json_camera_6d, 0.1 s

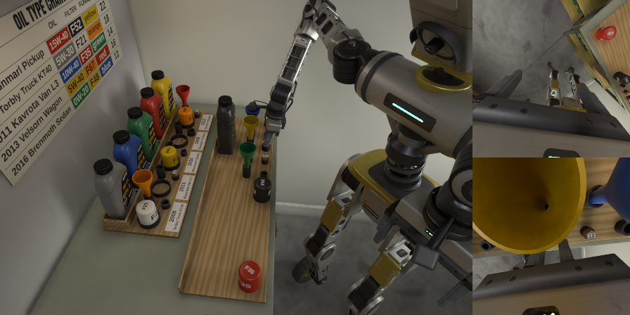R 114 -62 1166, -17 72 68, 4 -68 73, 24. L 276 169 485, 0 72 69, -50 -60 62, 110. Base. Camera 812, 0 -72 -69
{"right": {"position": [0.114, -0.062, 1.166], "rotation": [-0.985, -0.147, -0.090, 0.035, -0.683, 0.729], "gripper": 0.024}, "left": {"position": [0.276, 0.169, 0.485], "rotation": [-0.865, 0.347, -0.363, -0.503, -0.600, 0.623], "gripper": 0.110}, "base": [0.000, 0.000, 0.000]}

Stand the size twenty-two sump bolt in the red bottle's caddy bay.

{"right": {"position": [0.114, -0.078, 1.153], "rotation": [-0.985, -0.141, -0.096, 0.027, -0.683, 0.729], "gripper": 0.000}, "left": {"position": [0.277, 0.169, 0.485], "rotation": [-0.864, 0.347, -0.364, -0.503, -0.600, 0.623], "gripper": 0.110}, "base": [0.000, 0.000, 0.000]}
